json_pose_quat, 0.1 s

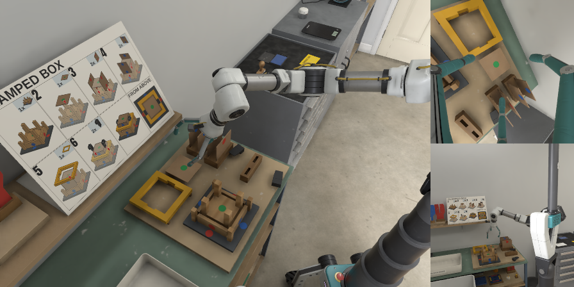R 748 -286 208, 42 -26 -87, -11 -97 24, 127, tips 0 -69 200, 61 35 200, -61 35 200. Base. Camera 721 468 1027, -5 -68 -73, -100 6 1
{"arm": {"position": [0.748, -0.286, 0.208], "rotation": [0.129, 0.966, -0.029, 0.222], "gripper": 0.127, "thumb": [0.000, -0.069, 0.200], "index": [0.061, 0.035, 0.200], "middle": [-0.061, 0.035, 0.200]}, "base": [0.000, 0.000, 0.000]}

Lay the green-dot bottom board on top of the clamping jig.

{"arm": {"position": [0.790, -0.302, 0.151], "rotation": [0.138, 0.965, -0.037, 0.218], "gripper": 0.126, "index": [0.061, 0.034, 0.200], "middle": [-0.061, 0.034, 0.200]}}
